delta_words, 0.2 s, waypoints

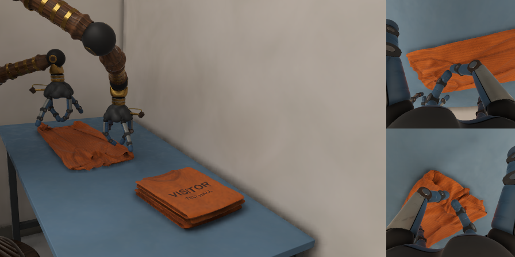R -300 593 1627, 0 100 0, -84 0 -54, 14, tips 0 -18 177, 144 0 159, 0 15 175, -142 0 161. L -577 525 1691, 6 100 -3, -91 7 41, 0, tips 0 11 174, 138 0 163, 0 -8 172, -139 0 163. Base. Camera 1489, 2 30 96, 100 -7 0

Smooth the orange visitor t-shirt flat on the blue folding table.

R right 7 up 1 away 4 tipaway 0 close 6t500499501i502500499m500502501r496500496 L right 10 down 5 near 23 ccw 7 tipleft 1 open 22t500510505i508500494m500488507r493500494 B500500500
